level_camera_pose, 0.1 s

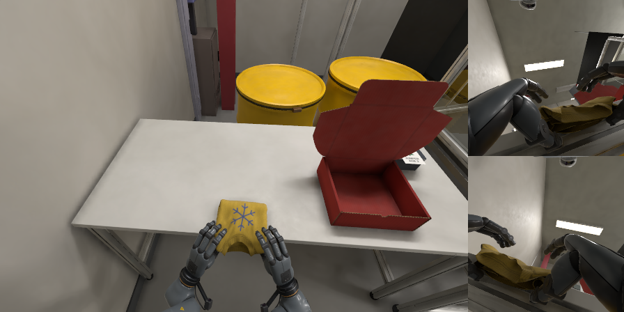R 84 656 266, -46 -3 89, 1 -100 -3, 78, tips 17 0 124, 28 93 125, 6 95 125, -17 93 121. L -40 658 276, 63 -3 78, 3 100 1, 79, tips 17 1 123, 28 -94 125, 6 -95 124, -17 -95 121. Base. Head 7 46. Camera 668, 0 72 70, 100 0 0
R521664316454497589501400497078t500500500i500500500m500500500r500500500 L490665319563497578503600501079t500500500i500500500m500500500r500500500 B500500500 E500500

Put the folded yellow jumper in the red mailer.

R521663315454497589501400497071t500504500i500497500m500497500r500497500 L490664318563497578503600501076t500498500i500501500m500503500r500501500
